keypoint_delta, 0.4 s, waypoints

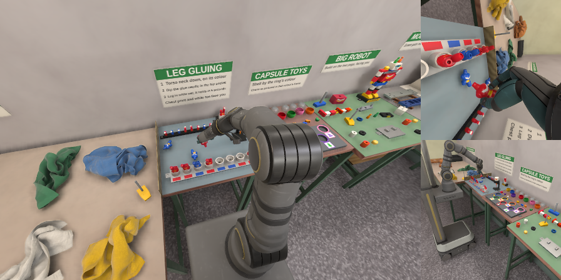R -31 522 471, -18 81 55, -91 7 -40, 9, tips 13 25 104, 14 55 105, 5 38 53. Base. Head -15 48. Camera 1443, 0 74 67, 100 0 0

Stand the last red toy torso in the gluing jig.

R590530487476442551491440561t501514496i501486496m500500500 B500500500
